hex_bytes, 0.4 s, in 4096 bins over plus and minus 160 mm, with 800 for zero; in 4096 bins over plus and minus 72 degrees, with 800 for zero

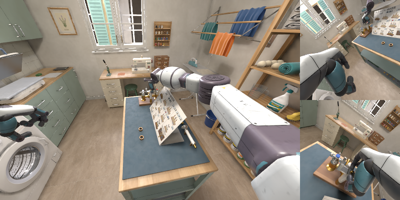R 14 532 876, 0 100 -1, -18 1 98, 9, tips 25 36 133, 27 75 135, 9 55 79. L -496 364 272, 0 100 -1, -12 -1 -99, 17, tips 24 -32 133, 25 -85 135, 8 -54 93. Base. Camera 707, 0 59 81, 100 0 0

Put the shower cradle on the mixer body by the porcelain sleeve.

8008008007FF8007DCE7D8007CC80D7F285A812800800800800800800800800800DAC800800800800800800800800800800800800
